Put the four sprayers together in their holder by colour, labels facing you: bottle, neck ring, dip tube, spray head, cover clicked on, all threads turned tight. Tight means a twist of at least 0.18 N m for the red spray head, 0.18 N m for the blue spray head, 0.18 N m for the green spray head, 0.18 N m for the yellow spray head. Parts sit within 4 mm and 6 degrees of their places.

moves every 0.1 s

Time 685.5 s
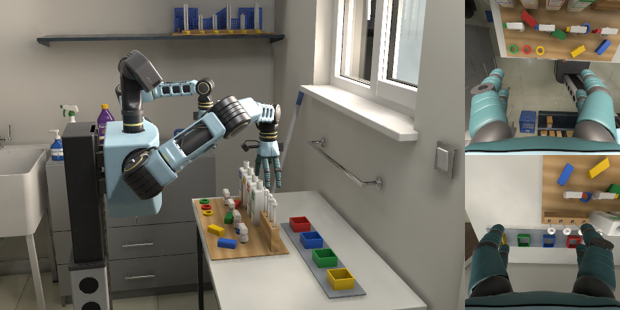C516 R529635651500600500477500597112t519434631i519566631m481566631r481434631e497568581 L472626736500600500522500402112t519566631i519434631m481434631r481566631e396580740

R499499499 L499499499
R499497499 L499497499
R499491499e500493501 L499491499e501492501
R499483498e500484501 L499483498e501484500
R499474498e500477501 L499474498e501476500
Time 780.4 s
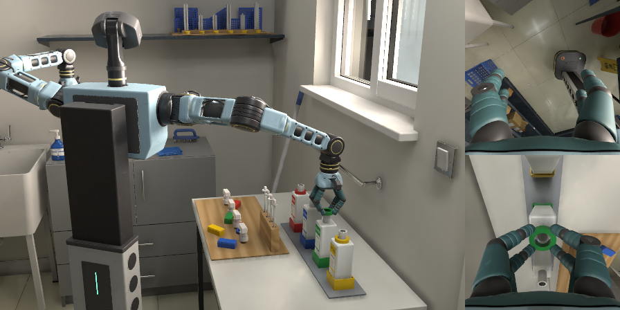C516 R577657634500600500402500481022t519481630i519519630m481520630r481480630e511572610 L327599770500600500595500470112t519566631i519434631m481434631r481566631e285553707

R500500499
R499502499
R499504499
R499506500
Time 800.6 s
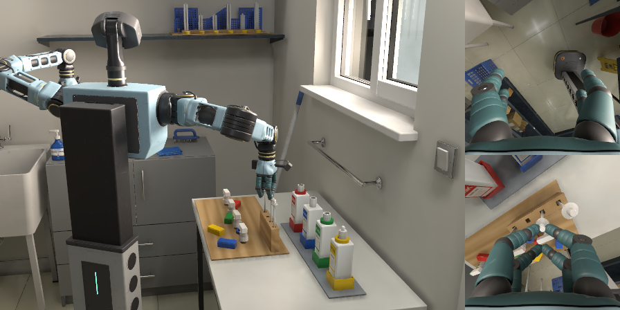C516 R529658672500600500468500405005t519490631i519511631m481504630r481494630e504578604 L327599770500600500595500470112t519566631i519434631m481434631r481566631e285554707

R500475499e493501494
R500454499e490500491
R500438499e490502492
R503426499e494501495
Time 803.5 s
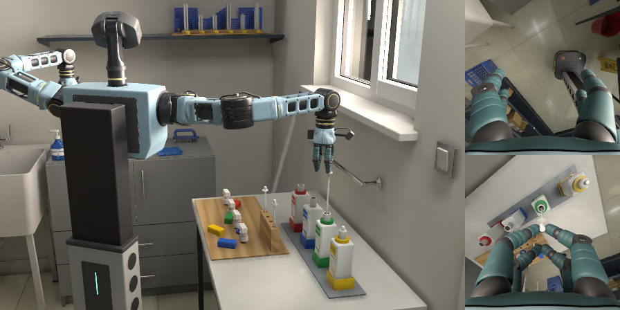C516 R572623635500600499468499405005t519490631i519511631m481504630r481494630e503570604 L327599770500600500595500470112t519566631i519434631m481434631r481566631e285553707

R499557500
R499557500
R499556500e505514503
R499550499
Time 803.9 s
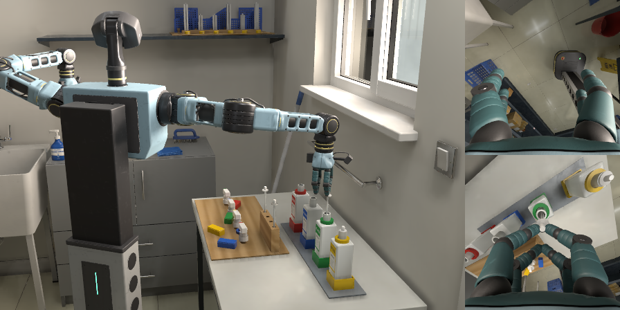C516 R572643635500600498468498405005t519490631i519511631m481504630r481494630e504574604 L327599770500600500595500470112t519566631i519434631m481434631r481566631e285553707

R499542499
R499529500
R499518500r500519489
Rt500510495i500484492m500488492r500513493
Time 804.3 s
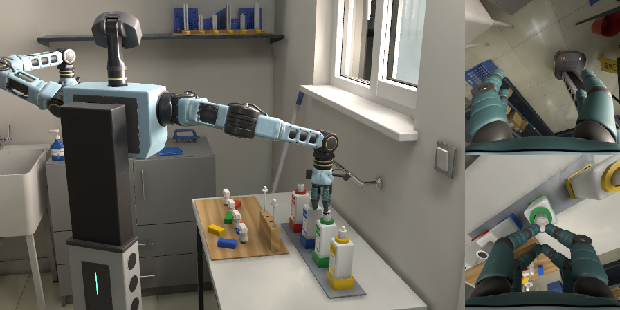C516 R572655635500600499468499405005t519490631i519511631m481504630r481494630e506577606 L327599770500600500595500470112t519566631i519434631m481434631r481566631e285553707

Rt500501498i500496497m500502498r500500498
Rt500494500i500505500m500512500r500491500
Rt500493501i500507501m500512501r500489501
Rt500493501i500508501
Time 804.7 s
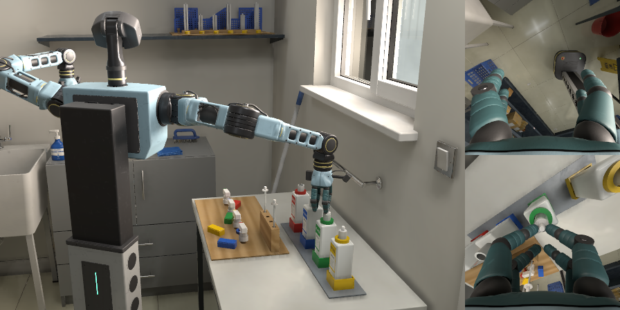C516 R572656635500600499468499405012t519485630i519514630m481512630r481488630e506577606 L327599770500600500595500470112t519566631i519434631m481434631r481566631e285553707

Rt500497501i500504501r500495501
hold
Rt500501500
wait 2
R499490500
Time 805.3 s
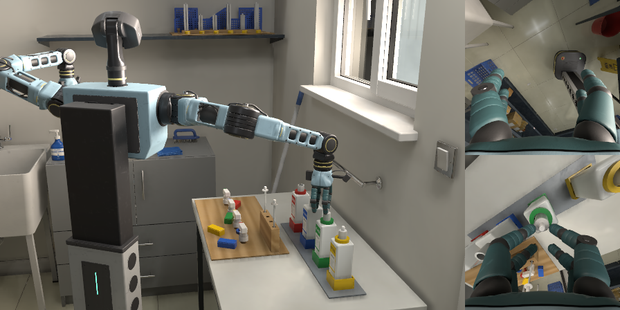C516 R572656635500600499468499405019t519483631i519518631m481517631r481483631e506577606 L327599770500600500595500470112t519566631i519434631m481434631r481566631e285553707

R497480502t500498500i500501500m500502500r500498500
R492467509e493494494
R484461518r500498500
R474463530
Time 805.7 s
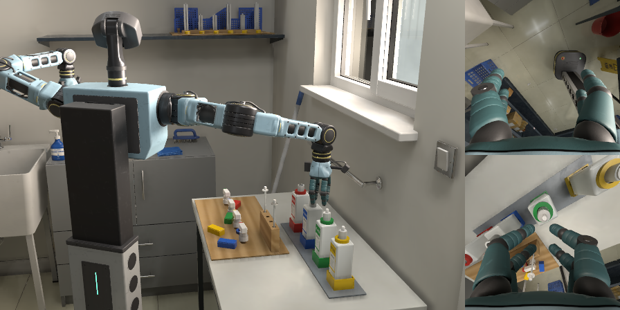C516 R570647638501600499468499405021t519481631i519518631m481518631r481482631e504575604 L327599770500600500595500470112t519566631i519434631m481434631r481566631e285553707

R465471541
R458484550e497495498
R454495555501500501500e502498502
R452504557e508502507
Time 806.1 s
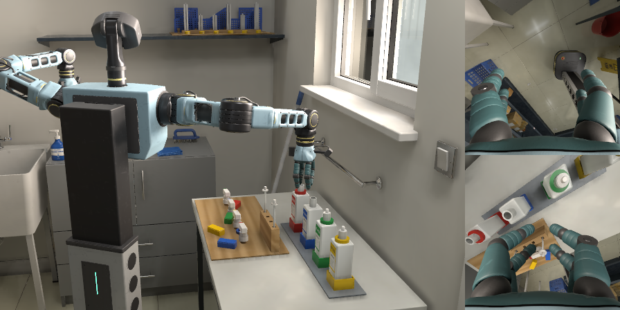C516 R558640653501600498468499405022t519481631i519519631m481519631r481481631e502572603 L327599770500600500595500470112t519566631i519434631m481434631r481566631e285554707

R452510557e513502511
R452513557e518503516
R452514556e522504521
R452515556e525505525
